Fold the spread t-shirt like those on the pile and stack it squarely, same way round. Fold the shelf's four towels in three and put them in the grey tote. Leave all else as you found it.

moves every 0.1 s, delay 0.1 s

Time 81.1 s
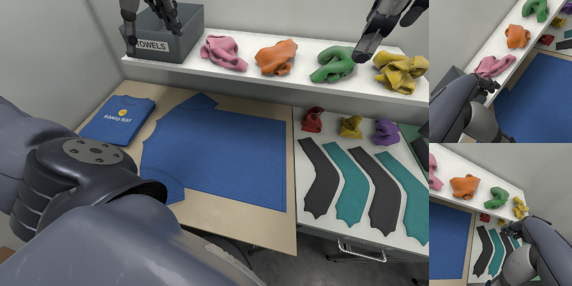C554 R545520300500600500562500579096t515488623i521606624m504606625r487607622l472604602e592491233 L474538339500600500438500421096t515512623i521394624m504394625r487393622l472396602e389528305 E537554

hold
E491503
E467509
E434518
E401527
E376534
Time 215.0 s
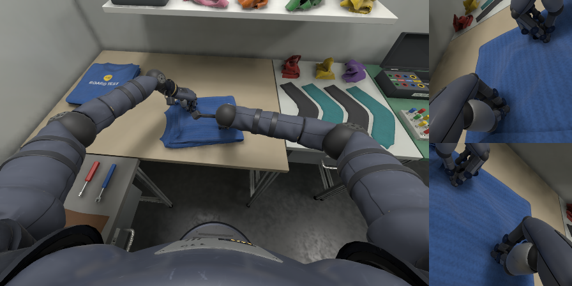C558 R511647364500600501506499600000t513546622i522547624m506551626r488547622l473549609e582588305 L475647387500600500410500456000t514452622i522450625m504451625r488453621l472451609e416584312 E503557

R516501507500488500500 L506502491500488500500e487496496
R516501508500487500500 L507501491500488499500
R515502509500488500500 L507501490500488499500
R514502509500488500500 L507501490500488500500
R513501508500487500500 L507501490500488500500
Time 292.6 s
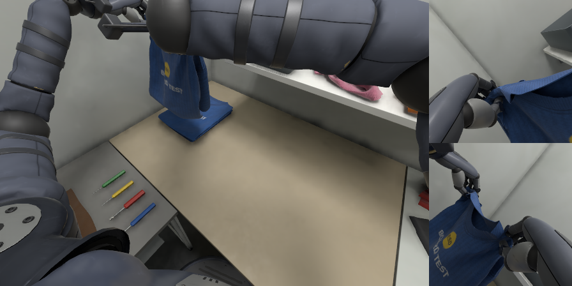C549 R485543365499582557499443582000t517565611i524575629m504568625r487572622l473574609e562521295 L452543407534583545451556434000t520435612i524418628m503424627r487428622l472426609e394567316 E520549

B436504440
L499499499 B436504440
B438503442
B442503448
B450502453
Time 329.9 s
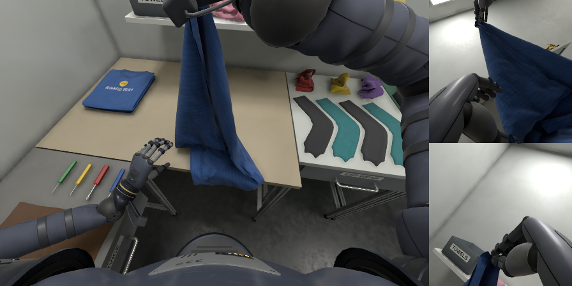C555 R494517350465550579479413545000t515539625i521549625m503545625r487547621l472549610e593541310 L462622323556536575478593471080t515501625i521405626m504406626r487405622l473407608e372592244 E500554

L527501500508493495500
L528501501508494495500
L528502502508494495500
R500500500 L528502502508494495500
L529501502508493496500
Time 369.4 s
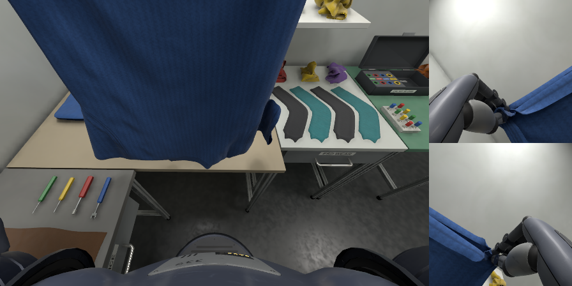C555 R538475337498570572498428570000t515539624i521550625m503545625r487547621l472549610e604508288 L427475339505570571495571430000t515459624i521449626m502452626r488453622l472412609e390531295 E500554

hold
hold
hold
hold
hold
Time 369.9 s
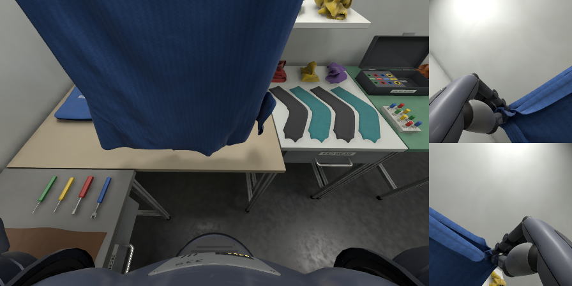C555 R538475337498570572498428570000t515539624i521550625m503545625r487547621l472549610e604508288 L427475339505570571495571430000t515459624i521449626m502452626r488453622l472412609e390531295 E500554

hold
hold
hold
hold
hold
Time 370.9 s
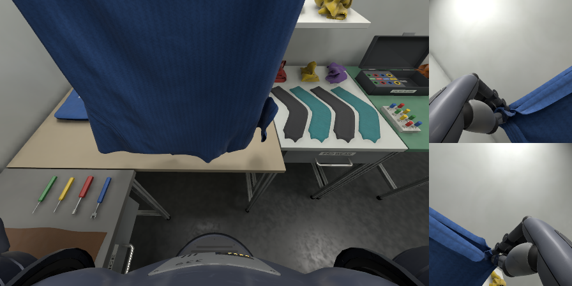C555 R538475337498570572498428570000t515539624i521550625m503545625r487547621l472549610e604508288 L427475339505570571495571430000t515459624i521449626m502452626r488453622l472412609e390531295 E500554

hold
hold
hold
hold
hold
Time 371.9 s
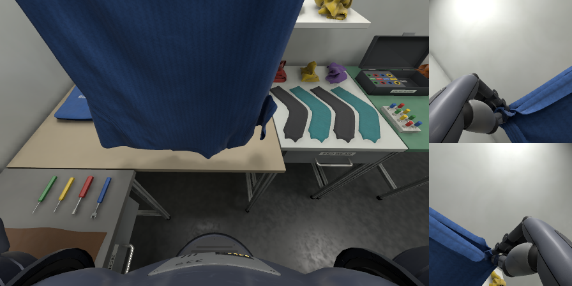C555 R538475337498570572498428570000t515539624i521550625m503545625r487547621l472549610e604508288 L427475339505570571495571430000t515459624i521449626m502452626r488453622l472412609e390531295 E500554

hold
hold
hold
hold
hold
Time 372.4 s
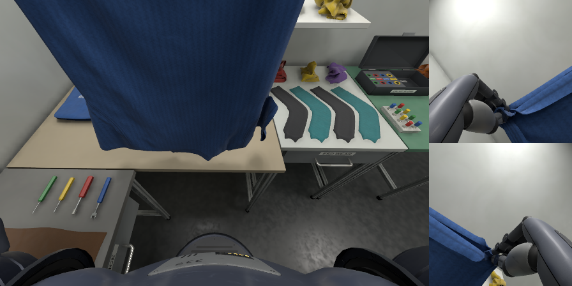C555 R538475337498570572498428570000t515539624i521550625m503545625r487547621l472549610e604508288 L427475339505570571495571430000t515459624i521449626m502452626r488453622l472412609e390531295 E500554

hold
hold
hold
hold
hold
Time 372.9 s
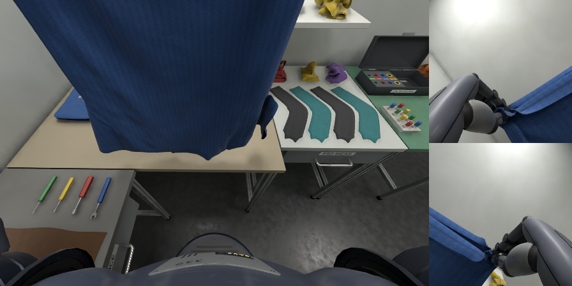C555 R538475337498570572498428570000t515539624i521550625m503545625r487547621l472549610e604508288 L427475339505570571495571430000t515459624i521449626m502452626r488453622l472412609e390531295 E500554

hold
hold
hold
R498502494 L498501494e493500493
R496504487 L496503487e485500485
R494506481 L493506481501500500500e480502479
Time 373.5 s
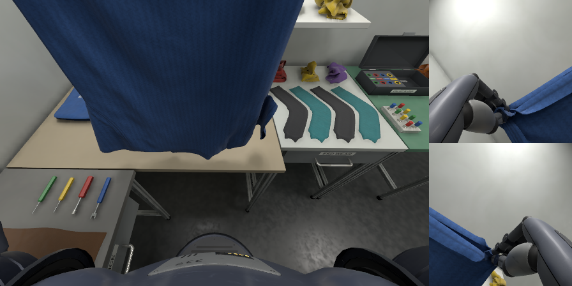C555 R538476335498570572498428570000t515539624i521550625m503545625r487547621l472549610e603508288 L427476338505570571495571430000t515459624i521449626m502452626r488453622l472412609e389531294 E500554

R493510479 L491510480e479507478
R494515489 L493515490500501500500e484511484
R498518503499500500500 L497518503499501500500
R501522519 L501521518498501500500
R502524528498500500500 L502523527498500500500
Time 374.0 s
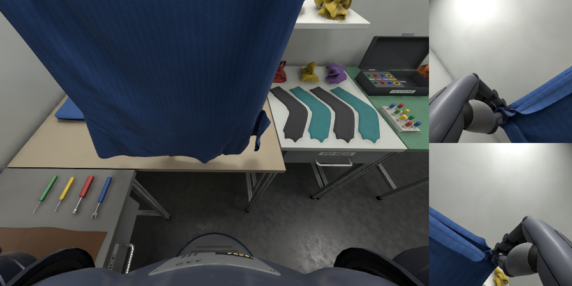C555 R535483331498570572498428570000t515539624i521550625m503545625r487547621l472549610e605509289 L424483334505570571495572430000t515459624i521449626m502452626r488453622l472412609e381535286 E500554

R502523528498500500500 L501523528498500500500
R500521525498500500500 L499522525498500500500
R500520523498500500500 L499521523498500500500
R501520524498500500500 L500520523498500501500
R501521525498500500500 L501520525498500501500
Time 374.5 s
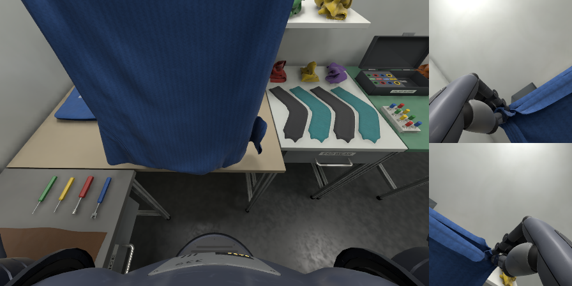C555 R536495345498573569498431573000t515539624i521550625m503545625r487547621l472549610e607518293 L425496348506573568494569427000t515459624i521449626m502452626r488453622l472412609e379545287 E500554

R502521525498500500500e503512504 L501521526498500500500e504515506
R501520525498500500500e503511503 L500521525498499500500
R500520524498500500500 L500521524498500500500
R500521523498500499500 L500521523498500500500
R501521524498500499500 L500521524498500501500
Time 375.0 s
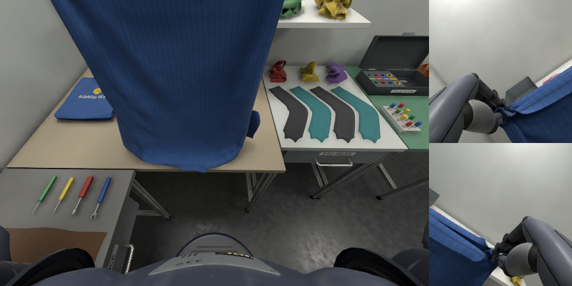C555 R536507359498575566499434575000t515540624i521550626m503545625r487547621l472549610e607525296 L425507362505576565494565425000t515459624i521449626m502452626r488453622l472412609e380552289 E500554

R501521524498500500500 L500521524
R501522523498500500500 L501522523498500500500
R500522523498500500500 L501522523
R500522523 L500522523498500500500
R501523523498500500500 L499522523498499501500
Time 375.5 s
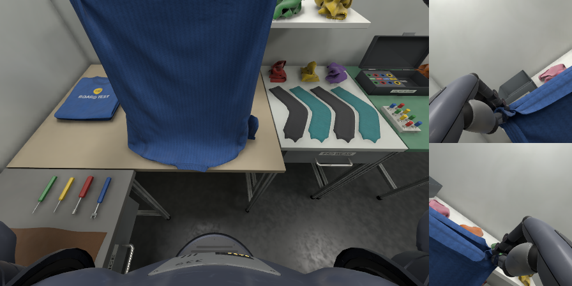C555 R536519371499578562498438578000t515540624i521550626m503545625r487547621l472549610e607532299 L426519374505578563494563422000t515459624i521449626m502452626r488453622l472412609e382558291 E500554

R501523523498500500500e500510503 L500523523498499501500
R501522522498500500500 L501523522498500500500
R501523522498500500500 L500523522498500500500
R501523522498500500500 L500523522
R501523522 L500523522498500500500
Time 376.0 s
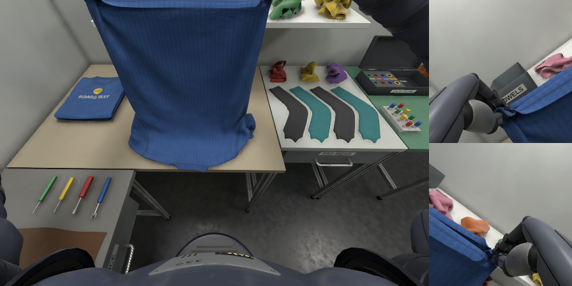C555 R537532384499581559498441581000t515540624i521550626m503545625r487547621l472549610e605539302 L426532387504581559494559420000t515459624i521449626m502452626r488453622l472412609e385563294 E500554

R501523521499500500500 L500523521498500500500
R501524521498500500500 L500524521498500501500
R500524521 L501524521
R500524521e495508504 L500524521
R500525521 L500525521
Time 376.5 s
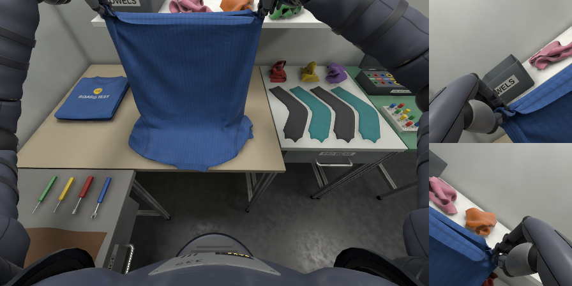C555 R537545396499582557498443582000t515540624i521550626m503545625r487547621l472549610e603545305 L426545399504582556494557418000t515459624i521449626m502452626r488453622l472412609e389568297 E500554

R501524522 L500525521
R501525521 L500525521e507506504
R501525520 L500525521
R501526519 L500526519
R501527517 L500527517
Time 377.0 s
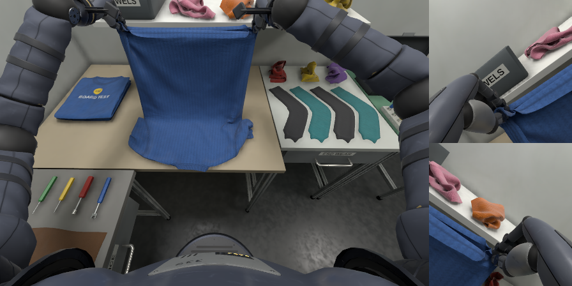C555 R537559407499582557498443582000t515540624i521550626m503545625r487547621l472549610e599551308 L426559410504582557494557418000t515459624i521449626m502452626r488453622l472412609e394573299 E500554

R501527514 L500527514
R501528512 L500528512
R501529510 L500529510
R500529509 L500529508
R500530508e496511501 L500531507
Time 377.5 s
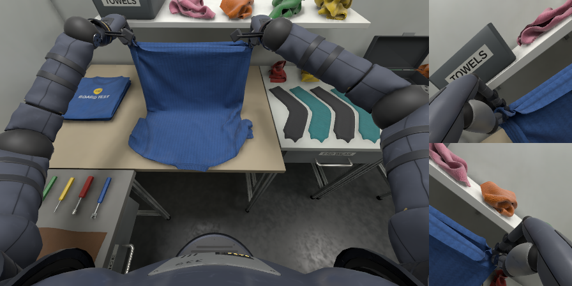C555 R538575414499582557498443582000t515540624i521550626m503545625r487547621l472549610e596559309 L427575417504582557494557418000t515459624i521449626m502452626r488453622l472412609e398578300 E500554

R500531506 L499531507
R501529504 L500529505
R501526503 L500525503
R500519502 L500519501
R500512501 L500513500
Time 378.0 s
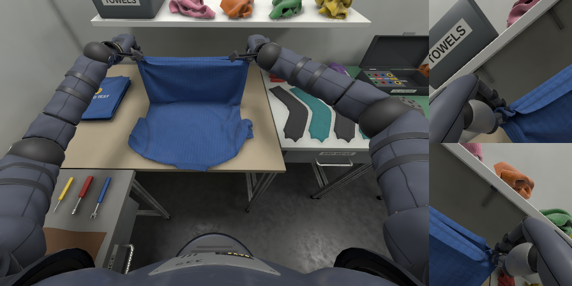C555 R537590417499582557498443582000t515540624i521550626m503545625r487547621l472549610e593566309 L427590420504582557494557418000t515459624i521449626m502452626r488453622l472412609e400585299 E500554

R500505500 L500505500
hold
hold
hold
L499500500
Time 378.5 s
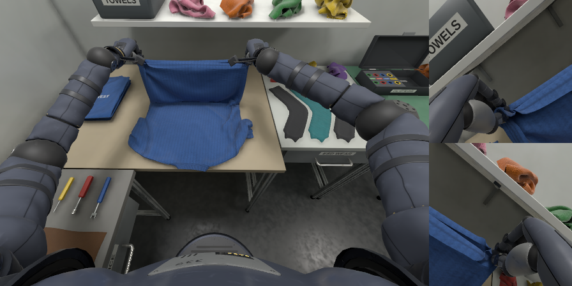C555 R537592418499582557498443582000t515540624i521550626m503545625r487547621l472549610e593568309 L427592421504582557494557418000t515459624i521449626m502452626r488453622l472412609e401586299 E500554

hold
hold
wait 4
R501500499 L500500499 B501500500
R501500498 L500500497 B502500500
R500500497 L500500497 B503500500
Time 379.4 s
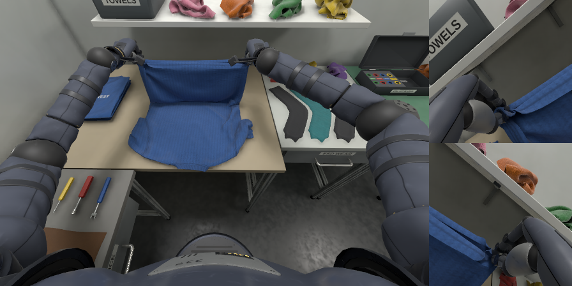C555 R538592417499582557498443582000t515540624i521550626m503545625r487547621l472549610e593568309 L427592420504582557494557418000t515459624i521449626m502452626r488453622l472412609e401586299 E500554

R500500496 L499500496 B504500500
R500500495 L499499495 B505500500
R500500494 L500499494 B505500500
R500500493 L500500493 B506500500
R500499492 L499500492e493499494 B508500499
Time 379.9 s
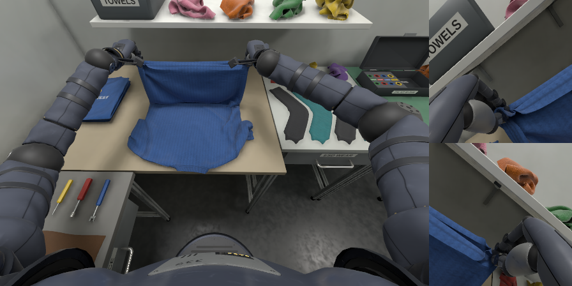C555 R537592415499582557498443582000t515540624i521550626m503545625r487547621l472549610e595569308 L426592418504582557494557418000t515459624i521449626m502452626r488453622l472412609e399587297 E500554

R501499492 L500500492 B509500499
R501501492 L500500492 B509500499
R499501490 L499501490 B510500500
R498499489 L498499488 B511500500
R499500488 L499500487 B511500500
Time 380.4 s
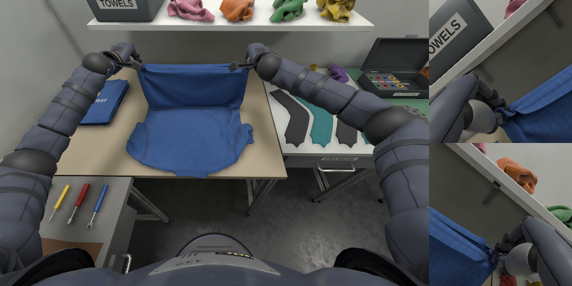C555 R537592410499582557498443582000t515540624i521550626m503545625r487547621l472549610e597570307 L426592413504582557494557418000t515459624i521449626m502452626r488453622l472412609e395588293 E500554

R500501488 L499500487 B512500499
R501500487e508497496 L500500487 B513500499
R501499486 L500499487 B514500499
R500500486 L499500486 B514500500
R498500486499499500500 L498500484 B515500500
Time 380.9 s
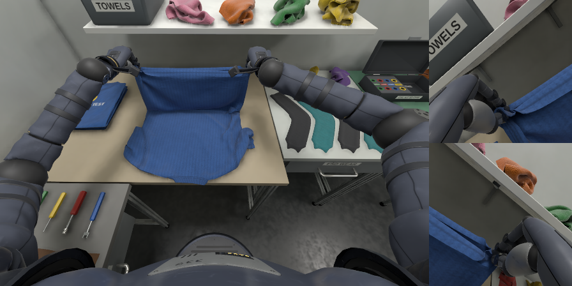C555 R537592403499582557498443582000t515540624i521550626m503545625r487547621l472549610e601570304 L426592406504582557494557418000t515459624i521449626m502452626r488453622l472412609e391590288 E500554

R498499485 L499500484 B515500499
R500500484 L499500485 B515500499
R501500484 L500500484 B516500499
R501500484 L500499483 B517500499
R499500483 L499500483 B517500499
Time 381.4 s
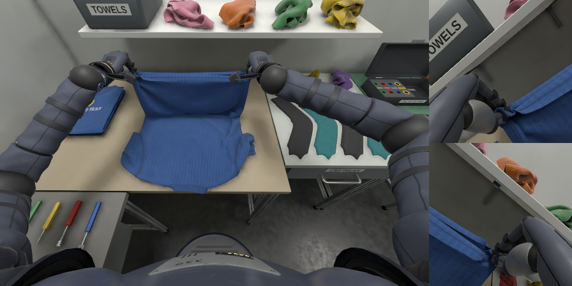C555 R536592395498582557498443582000t515540624i521550626m503545625r487547621l472549610e605571301 L425592397504582557494557418000t515459624i521449626m502452626r488453622l472412609e387591281 E500554

R499501483 L498500483 B517500500
R498500483e506498496 L498500482500499500500 B517500500
R498500483 L498500481 B517500499
R500499483 L500500482 B517500499
R501499483 L500500483 B517500499
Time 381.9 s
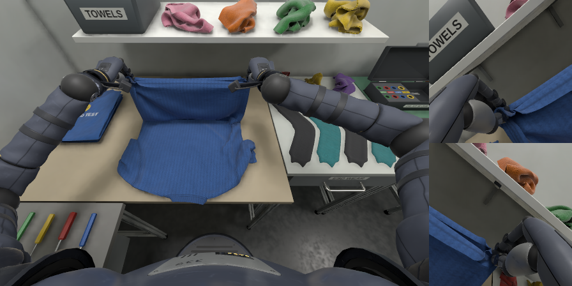C555 R535592385498582557498443582000t515540624i521550626m503545625r487547621l472549610e608571298 L424592387504582557495557418000t515459624i521449626m502452626r488453622l472412609e382592274 E500554

R500500483 L500500483 B517500499
R499500483 L499499482e489492487 B518500499
R499500483 L499500482e489492486 B518500499
R499500483 L498500482 B517500500
R499500483 L498500483 B516500500
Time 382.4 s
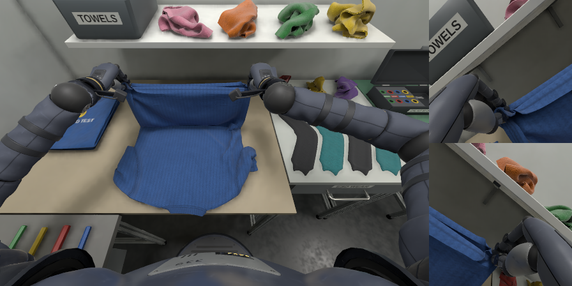C555 R535592376498582557498443582000t515540624i521550626m503545625r487547621l472549610e611572295 L424592378503582557495557418000t515459624i521449626m502452626r488453622l472412609e377589266 E500554

R500499483 L499499483 B516500499
R500500484e506498496 L500500483 B516500499
R500501485 L500500485 B516500499
R500500485500499499500 L500500485 B515500500
R499500486 L498500485 B515500500
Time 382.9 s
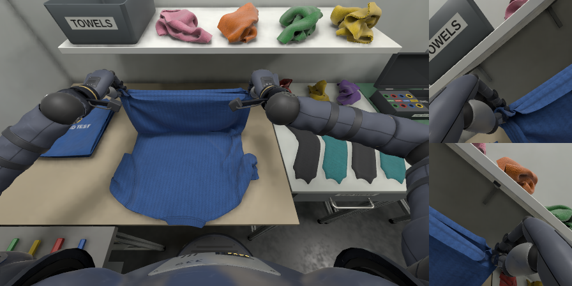C555 R535592367498582557497443582000t515540624i521550626m503545625r487547621l472549610e613572293 L424592369504582557495557418000t515459624i521449626m502452626r488453622l472412609e373586259 E500554

R499499486 L498499484 B514500499
R500500486 L500499486 B513500499
R501500487 L501500487 B513500499
R500500488 L499500487499499500500 B513500500
R499500489 L498500488 B512500500
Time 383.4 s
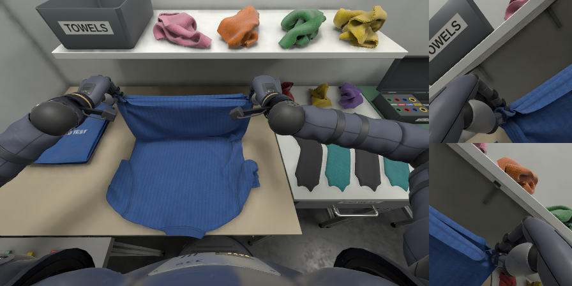C555 R534592360498582557497443582000t515540624i521550626m503545625r487547621l472549610e615573292 L423592361503582557495557418000t515459624i521449626m502452626r488453622l472412609e369582253 E500554

R499500490 L499500489500500500500 B510500500
R499499490 L499500490 B509500499
R500499490e503497499 L500499490 B509500499
R501500491 L500499491 B509500500
R501500493500500500500 L500500493 B508500500
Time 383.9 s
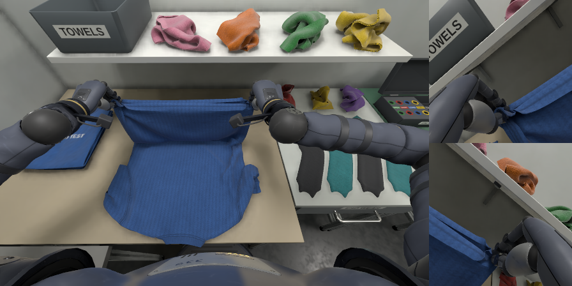C555 R534592355498582557497443582000t515540624i521550626m503545625r487547621l472549610e615573292 L423592356503582557495557418000t515459624i521449626m502452626r488453622l472412609e367577249 E500554

R500500494 L499501494 B506500500
R499500494 L499500494 B505500500
R500500495 L500499494 B504500500
R500500496 L500499496 B504500500
L500500498
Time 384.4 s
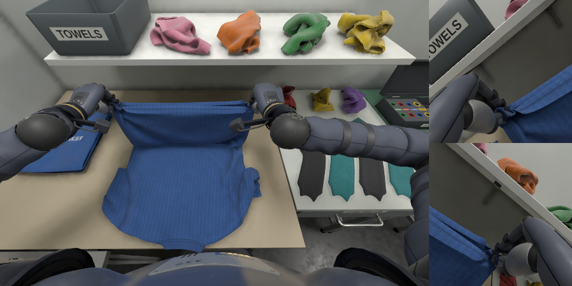C555 R534592352498582557497443582000t515540624i521550626m503545625r487547621l472549610e616573291 L423592353503582557495557418000t515459624i521449626m502452626r488453622l472412609e365574246 E500554

R500500498 L499500499 B502500500
hold
hold
hold
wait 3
R500500500 L500500500
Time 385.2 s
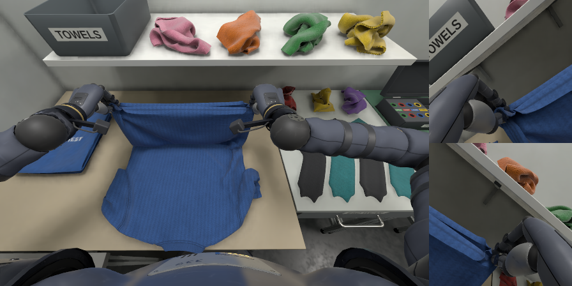C555 R534592351498582557497443582000t515540624i521550626m503545625r487547621l472549610e616574291 L423592352503582557495557418000t515459624i521449626m502452626r488453622l472412609e365573245 E500554

R500503504 L500503504
R500507509 L499507509
R499513516 L498513516
R499518522 L498518522
R499522527 L498522527
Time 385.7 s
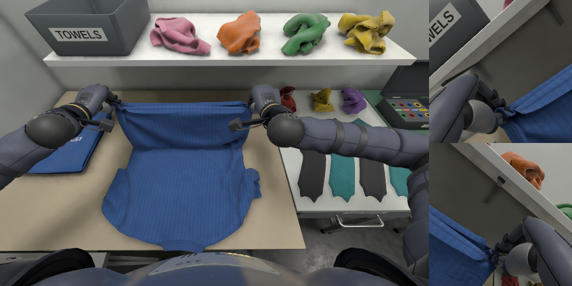C555 R533596356498582557497443582000t515540624i521550626m503545625r487547621l472549610e615575291 L422596357503582557495557418000t515459624i521449626m502452626r488453622l472412609e367578247 E500554

R499524530e493507504 L498524530
R499525532e493506505 L499525531
R500525532e490507506 L499525532
R500525532 L499525532
R500525532499500500500 L499524531
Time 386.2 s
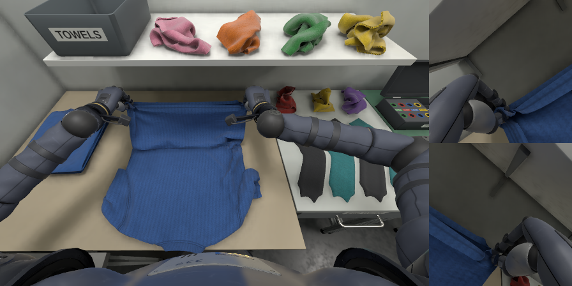C555 R533610373498582557497443582000t515540624i521550626m503545625r487547621l472549610e611579294 L422610374504582557495557418000t515459624i521449626m502452626r488453622l472412609e375593257 E500554

R500524532498500500500 L499524532498500501500
R500524533497500500500 L498524532497500501500
R500524533497500500500e483503511 L498523532497499500500
R500524533497500500500e482502512 L499523532496499500500
R500523533496500499500 L499523533496500500500
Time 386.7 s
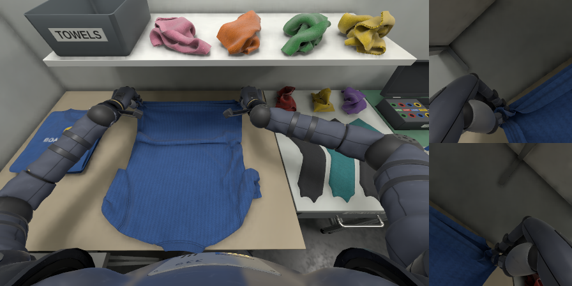C555 R533622388498585553497447585000t515540624i521550626m503545625r487547621l472549610e603583298 L422622389503585553495553416000t515458624i521449626m502452626r488453622l472412609e385600270 E500554

R500523533496500499500 L499523533497500501500
R500523533496500500500 L499523533496500501500
R501523533495500500500 L499524533495500500500
R500523534494500500500e467497516 L498523533494499500500
R500523534494500499500 L499523533493499501500
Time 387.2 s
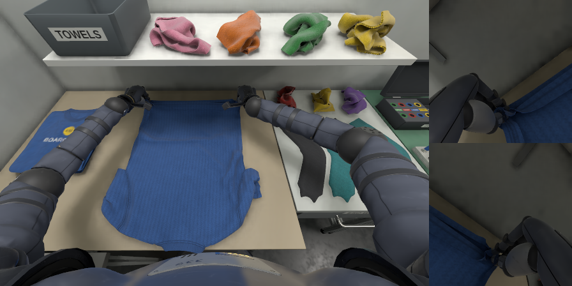C555 R533636408498589545496455589000t515540624i521550626m503545625r487547621l472549610e590585305 L422636409503589545494545411000t515458624i521449626m502452626r488453622l472412609e396598287 E500554

R500520531494500499500 L499520531494500501500
R500517527494500500500 L498517526494500500500
R500512520495500500500 L497513519495499500500
R500507514 L498508513497499501500
R501502507499500499500 L498504506
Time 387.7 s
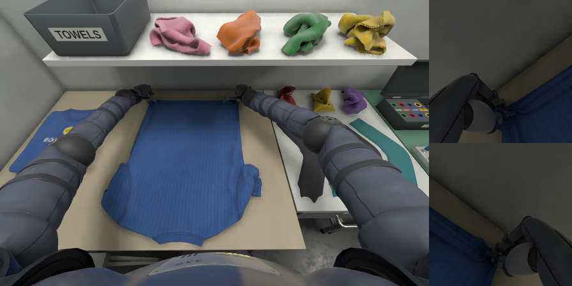C555 R533646421498594535496465594000t515540624i521550626m503545625r487547621l472549610e569583312 L422646422503594535495535407000t515458624i521449626m502452626r488453622l472412609e414589305 E500554

hold
hold
hold
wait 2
R500501499
R500501497 L499501497 B503500500
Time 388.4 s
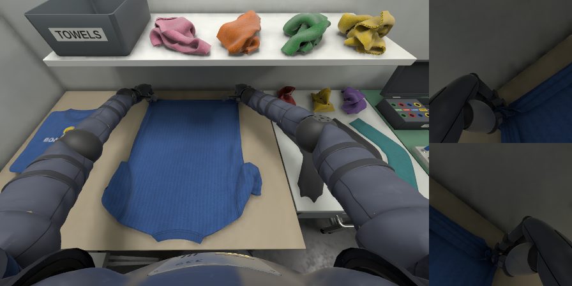C555 R533646422499594534496466594000t515540624i521550626m503545625r487547621l472549610e565583313 L422646423502594535495535406000t515458623i521448626m502452626r488453622l472412609e418588308 E500554

R500500494 L499501493 B506500500
R500500492 L499502491 B509500500
R500501490 L500502490 B512500500
R500500488 L500501488 B513500500
R501500488 L500501488 B513500500
